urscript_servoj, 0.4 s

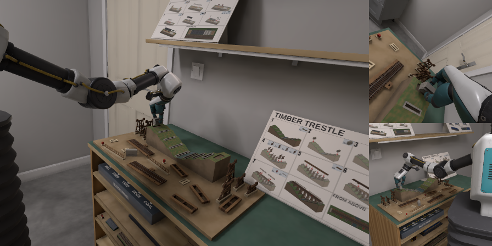R joints 55 19 48 46 -84 -79, 651 -333 130, 21 -7 -97, 44 90 3, 6, tips 15 33 124, 15 62 125, 6 45 63, -10 43 56, -22 42 51. Torso joints 410. Base. Camera -244 -770 462, 90 30 -32, 35 -93 9
servoj([0.9679, 0.3394, 0.8461, 0.8097, -1.4581, -1.3708])
rq_move(240)
set_thumb([0.015, 0.033, 0.124])
set_index([0.015, 0.062, 0.125])
set_middle([0.006, 0.045, 0.063])
set_ring([-0.010, 0.043, 0.056])
set_little([-0.022, 0.042, 0.051])
set_torso([0.410])
set_base([0.000, 0.000, 0.0000])

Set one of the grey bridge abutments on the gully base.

servoj([0.9650, 0.3333, 0.8300, 0.8077, -1.4382, -1.3941])
rq_move(255)
set_thumb([0.017, 0.052, 0.117])
set_index([0.019, 0.043, 0.118])
set_little([-0.021, 0.042, 0.051])
set_base([0.000, 0.000, -0.0006])
